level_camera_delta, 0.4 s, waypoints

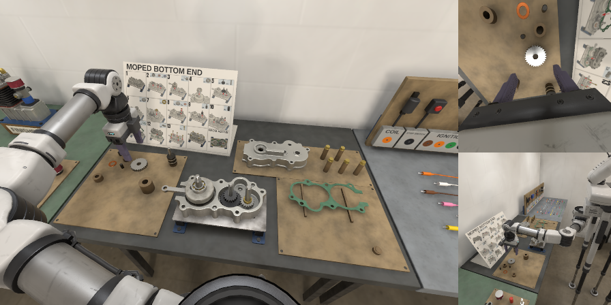R -309 470 486, 1 100 -1, 13 1 99, 72. Base. Camera 1388, 0 71 70, 100 0 0

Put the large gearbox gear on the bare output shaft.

R490563506500500501500
